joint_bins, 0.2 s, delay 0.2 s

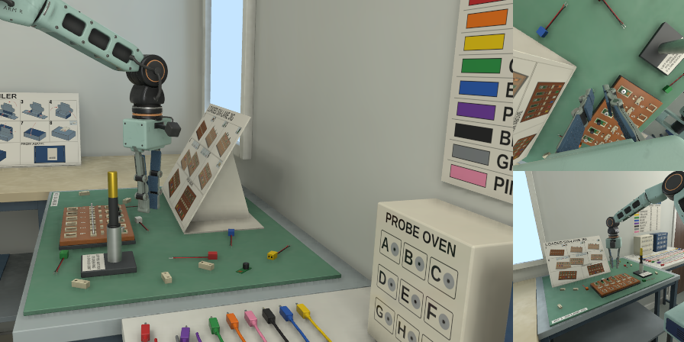R joints 17 27 36 94 -17 64 -113, 523 89 88, 0 1 -100, -69 -73 -1, 24. Torso joints 256. Base. Camera 396 -974 374, 33 92 -20, 94 -33 3

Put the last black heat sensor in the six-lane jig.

129 140 110 104 134 135 171 44 128 128 128 128
